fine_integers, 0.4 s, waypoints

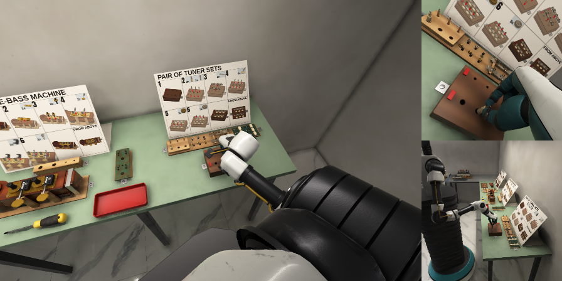R 368 -373 82, 0 0 -100, 92 -39 0, 0, tips 15 38 124, 16 55 125, 7 44 67, -10 41 60, -21 40 54. Base. Head -38 52. Camera 49 -51 747, 49 -38 -78, -62 -79 0
36839,-37255,8155,26148,17366,30,0,1498,3785,12416,1615,5496,12545,666,4395,6697,-1025,4139,5993,-2124,4038,5432,0,0,0,-6659,8990

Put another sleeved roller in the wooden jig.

37043,-37207,8037,26152,17366,8,0,1613,4277,12218,1751,5008,12366,662,4389,6677,-1049,4165,5979,-2074,4031,5414,-1,-14,1,-6655,8990
